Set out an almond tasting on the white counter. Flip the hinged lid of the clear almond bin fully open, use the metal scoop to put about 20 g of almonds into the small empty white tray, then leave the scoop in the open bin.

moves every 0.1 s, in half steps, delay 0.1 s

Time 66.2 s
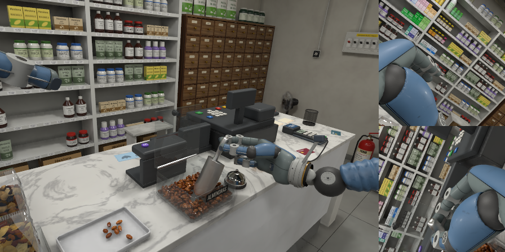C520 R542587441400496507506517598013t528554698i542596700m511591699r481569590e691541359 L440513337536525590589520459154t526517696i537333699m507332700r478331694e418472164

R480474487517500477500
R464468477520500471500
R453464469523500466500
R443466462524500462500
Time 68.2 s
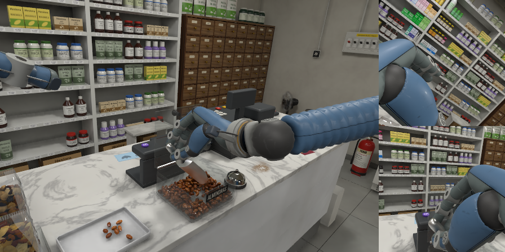C520 R500582417444576533490454588013t526555698i542596700m510591699r481569590e649525379 L440513337535525590589520459154t526517696i537333698m507332700r478331694e418472165

R439506459527500455500
R441510461527500455500
R446516466529500453500
R453524469527500453500
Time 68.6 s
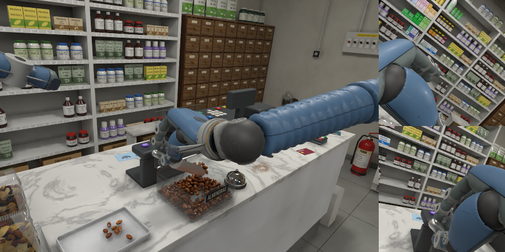C520 R491583412464582544478447582012t526555698i543595700m510591699r481569590e628521381 L440513337535525590589520459154t526517696i537333699m507332700r478331694e418472164

R459534474527498453500e374494483
R466540477527498455500
R475548482527498455500
R481548485528498457500
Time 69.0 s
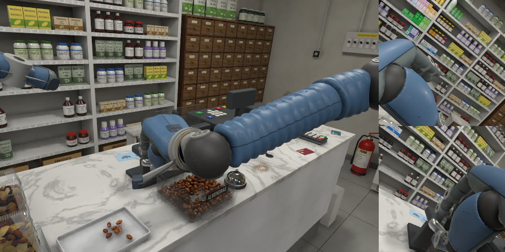C520 R485588409485582555463443574012t526555698i543595700m510591699r481569590e609519380 L440513337535525590589520459154t526517696i537333699m507332700r478331694e418472164

R488536490519500469500
hold
hold
hold
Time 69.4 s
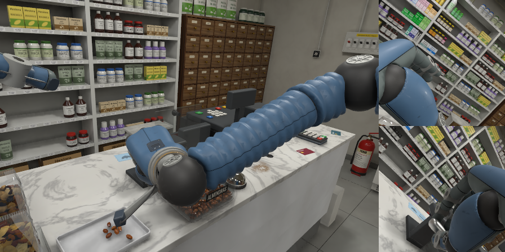C520 R483595407501576565452443567012t526555698i543595700m510591699r481569590e595519376 L440513337536525590589520459154t526517696i537333699m507332700r478331694e418472164

R504496499500498498500
hold
hold
hold
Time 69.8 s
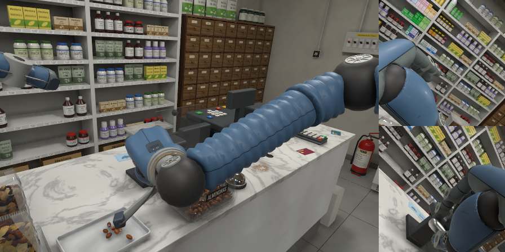C520 R483595407501576565451444567012t526555698i543595700m510591699r481569590e595519376 L440513337536525590589520459154t526517696i537333699m507332700r478331694e418472164

hold
hold
Ri496484494m500493497
R502490498499500504500
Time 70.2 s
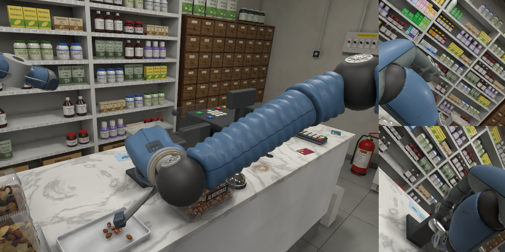C520 R483595407501576565451444567012t526555698i543595700m510591699r481569590e595519376 L440513336536525590589520459154t526517696i537333699m507332700r478331694e418472164

R499466496492502515500
R497440492487504530500e528502508
R496418490482508539500e540498512
R498412488479508544500e547500513
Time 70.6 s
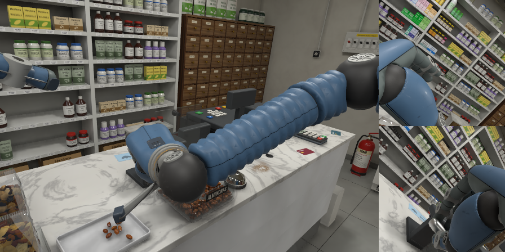C520 R483592407497578563455443569012t526555698i542595700m510591699r481569590e597518377 L440513337536525590589520459154t526517696i537333699m507332700r478331694e418472164

R503412491477508546500e551498512
R505416493477506546500e554498512
R505422491477504544500e552504510
R502426488477502544500
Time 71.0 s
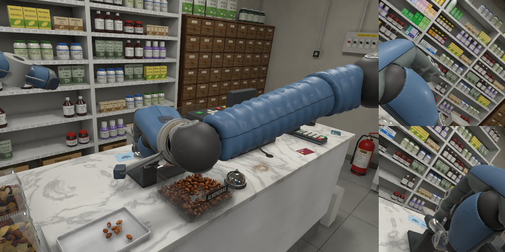C520 R481579405479582554472443577012t526555698i542595700m510591699r481569590e606517379 L440513336536525590589520459154t526517696i537333699m507332700r478331694e418472164

R495432483474500543500
R488440478472496541500
R481452471472490541500
R473460468472488539500
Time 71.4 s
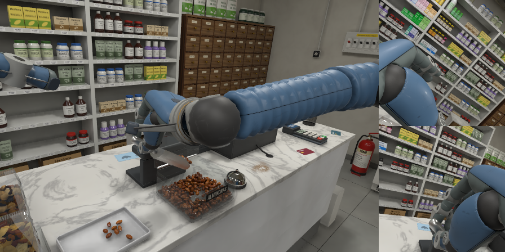C520 R479569402460581542486449585012t526555698i542595700m510591699r481569590e615518380 L440513337536525590589520459154t526517696i537333699m507332700r478331694e418473164

R467472461473484537500e531530505
R460482454475486532500e514536502
R455494444476486530500
R450508437478486526500
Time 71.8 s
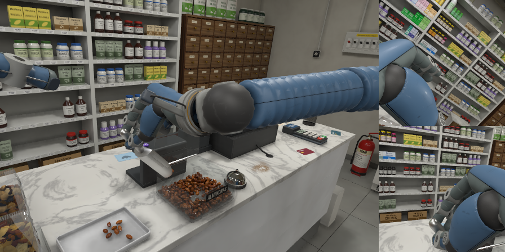C520 R473564396442577527489459591012t526555698i542595700m510592699r481569590e621521381 L440513337536525590589520459154t526517696i537333698m507332700r478331694e418472164

R444518430481488523500
R439522425483488519500e454544493
R437528419484490517500e444548491
R435532419484490517500e444554489
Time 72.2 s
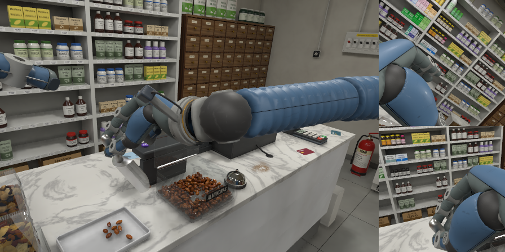C520 R464566385431571515487468594012t525555698i542595700m510592699r481569590e618526381 L440513337536525590589520459154t526517696i537333698m507332700r478331694e418472164

R439532425485492519500
R447532433483494521500t505526491i498483494
R464532451477500524500
R481534473474506526500
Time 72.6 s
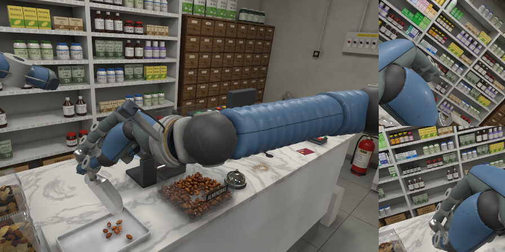C520 R453571373424565506486475596012t525555698i542595700m510592699r481569590e610534379 L440513337536525590589520459154t526517696i537333699m507332700r478331694e418472164

R499534494470512531500e508576489
R512536510469516533500e516584485
R523536519469520533500e524588484
R530536524471522533500e523582482
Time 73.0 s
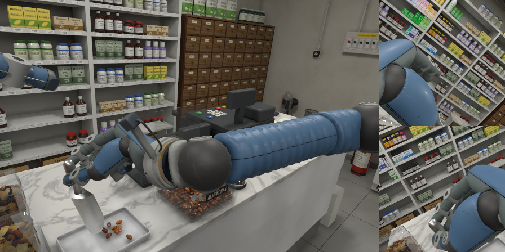C520 R450576370415553501493487599012t526555698i543595700m510592699r481569590e610544377 L440513336536525590589520459154t526517696i537333698m507332700r478331694e418472164

R530536522478520526500
R527534518483514521500
R518528511
R511522506
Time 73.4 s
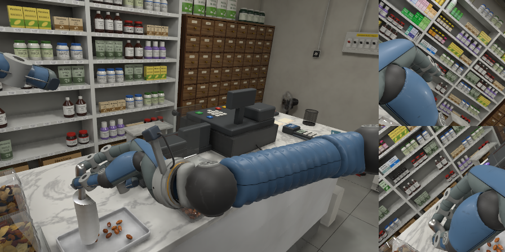C520 R453581373408540504505501600012t526555697i543595700m510592699r481569590e614555375 L440513336536525590589520459154t526517696i537333698m507332700r478331694e418472164

R507516503
R504510501
R504502499
R504494499498500500500
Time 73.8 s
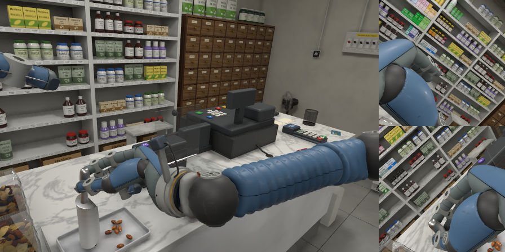C520 R454584374407537505506503600012t526555697i543595700m511592699r481569590e616558374 L440513337536525590589520459154t526517696i537333699m507332700r478331694e418472164

R504484501
R509478505497500505500
R518482511493502509500
R529490518488502516500
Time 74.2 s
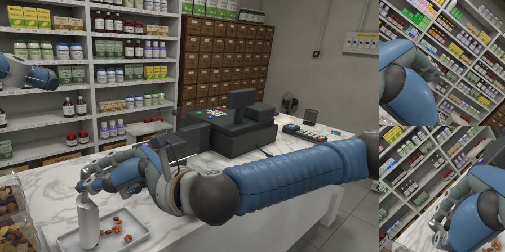C520 R455583375407537504506504600012t526555697i543595700m511592699r481569590e616557375 L440513337536525590589520459154t526517696i537333698m507332700r478331694e418472164

R541502526483504523500e553536492
R547510529480504527500t506526492i496483494
R549516531480506529500
R549518529480506529500
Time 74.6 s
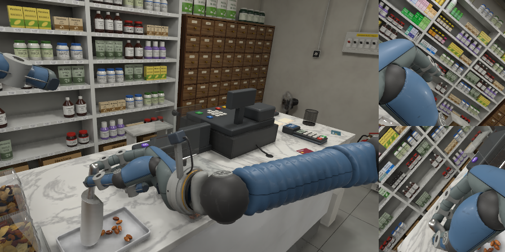C520 R459582378404528504507511599012t526555698i543595700m511592699r481569590e623560374 L440513336536525590589520459154t526517696i537333698m507332700r478331694e418472164

R549522527480506529500
R548524525479506532500
R546526523479506532500
R544528523481506531500
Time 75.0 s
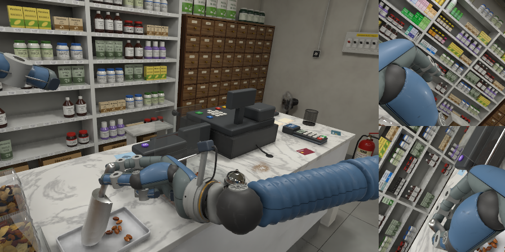C520 R466585382401512504507523597012t526555698i542595700m510592699r481569590e633566371 L440513337536525590589520459154t526517696i537333698m507332700r478331694e418472164

R544530519480506529500
R541532518480508529500e535554468
R537530516482508527500
R530528513483506523500
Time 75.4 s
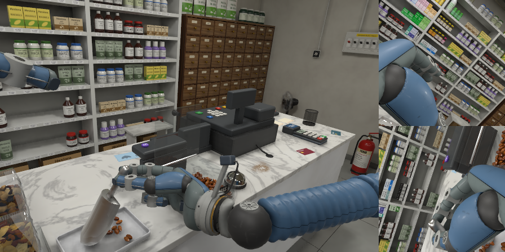C520 R473589386400496507505534594012t526555698i542595700m510592699r481569590e641573367 L440513337536525590589520459154t526517696i537333699m507332700r478331694e418472164

R522518509490504516500
R508502501495502507500
R489474492505498493500
R469450483513496480500
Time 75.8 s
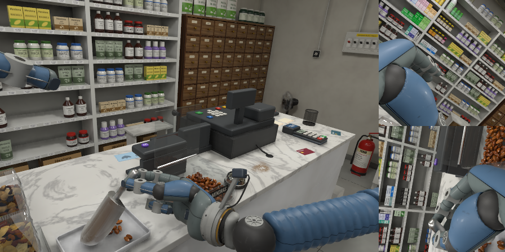C520 R477592388401487510503540591012t526555698i542595700m510592699r481569590e645579364 L440513337536525590589520459154t526517696i537333699m507332700r478331694e418472164

R452430475521492468500
R445424470526488461500e438428542
R442430467528488459500
R442436465530486459500
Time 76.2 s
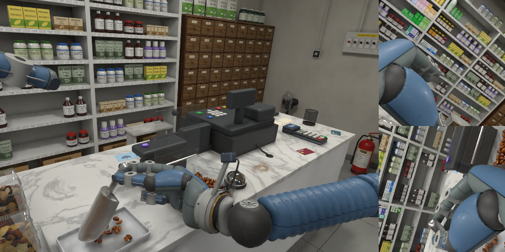C520 R471585385400499506506532595012t526555698i542595700m510592699r481569590e639571369 L440513337536525590589520459154t526517696i537333699m507332700r478331694e418472165

R441444461530486461500
R441450461532486460500t507526491i496482493
R443456458532486460500
R444460456532486460500e418430517
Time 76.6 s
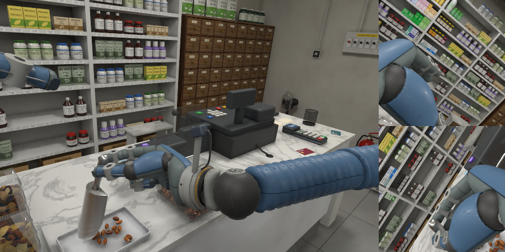C520 R461578379402521501504516599012t526555698i542595700m510592699r481569590e628559374 L440513337536525590589520459154t526517696i537333698m507332700r478331694e418472165

R451462459533486462500
R458464462533484462500
R464468465535484464500
R471470468535484464500
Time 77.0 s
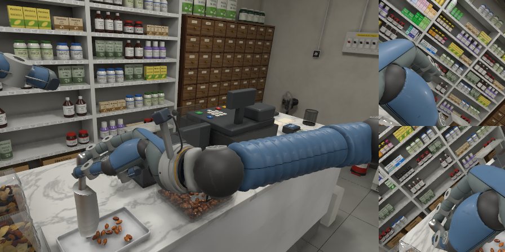C520 R453574373409541499498499600012t526555698i541595700m510592699r481569590e616548377 L440513337536525590589520459154t526517696i537333699m507332700r478331694e418472165

R477476467535484464500e444432503
R481480473533486466500e449442500
R489486480525488476500
hold
